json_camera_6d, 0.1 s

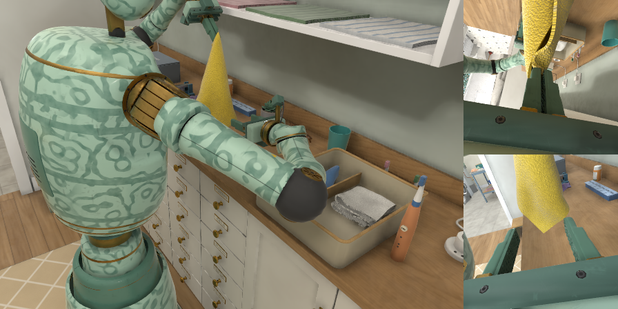R 37 -98 1047, -52 -31 79, 85 -24 47, 60. L -50 -361 1101, 42 88 -21, 81 -26 52, 3. Base. Camera 600, 3 -87 -49
{"right": {"position": [0.037, -0.098, 1.047], "rotation": [-0.045, -0.922, -0.385, 0.850, -0.238, 0.470], "gripper": 0.060}, "left": {"position": [-0.050, -0.361, 1.101], "rotation": [-0.409, 0.386, 0.827, 0.811, -0.261, 0.523], "gripper": 0.003}, "base": [0.000, 0.000, 0.000]}

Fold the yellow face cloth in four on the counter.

{"right": {"position": [0.037, -0.098, 1.047], "rotation": [-0.045, -0.922, -0.385, 0.850, -0.238, 0.470], "gripper": 0.060}, "left": {"position": [-0.050, -0.361, 1.100], "rotation": [-0.408, 0.386, 0.827, 0.812, -0.261, 0.522], "gripper": 0.003}, "base": [0.000, 0.000, 0.000]}
